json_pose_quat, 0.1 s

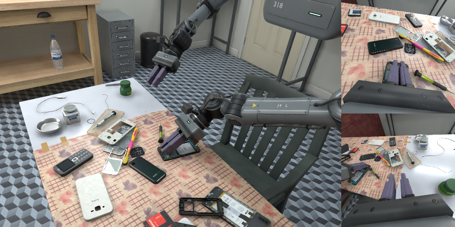R 453 -264 120, 77 29 -57, 35 -94 0, 18. L 544 -10 24, 78 -13 -62, -17 -99 0, 7. Base. Camera 892 508 579, -47 -68 -56, -84 53 5
{"right": {"position": [0.453, -0.264, 0.120], "rotation": [0.083, -0.872, -0.157, -0.457], "gripper": 0.018}, "left": {"position": [0.544, -0.010, 0.024], "rotation": [0.036, 0.896, -0.076, 0.436], "gripper": 0.007}, "base": [0.000, 0.000, 0.000]}

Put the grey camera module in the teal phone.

{"left": {"rotation": [0.036, 0.896, -0.076, 0.435], "gripper": 0.022}}
